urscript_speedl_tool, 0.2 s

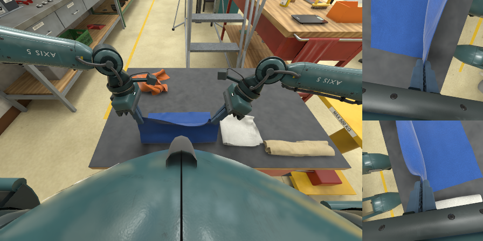R 118 380 276, -50 86 -12, 10 19 98, 3. L -143 382 276, 16 98 -15, 1 -15 -99, 2. Base. Head 0 54. Camera 1299, 0 81 58, 100 0 0

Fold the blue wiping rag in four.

speedl(in_tool([-0.001, 0.110, 0.030, 0.16, -0.15, 0.47]), a=5) # right
rq_move(242) # right
speedl(in_tool([-0.006, -0.101, 0.034, -0.23, -0.04, -0.04]), a=5) # left
rq_move(250) # left
set_base([0.000, 0.000, 0.00])
set_head([0.00, 0.00])
